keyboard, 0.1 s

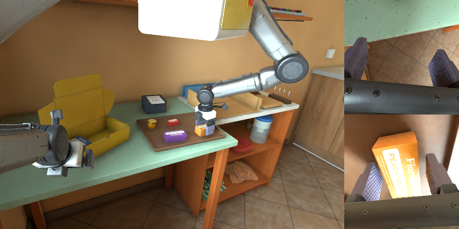R 184 455 853, 9 99 5, 48 0 -88, 68. L -249 363 445, -8 76 64, 99 0 12, 94. Base. Camera 485, 3 42 91, 100 -6 0

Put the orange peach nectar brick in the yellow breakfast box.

R> x28
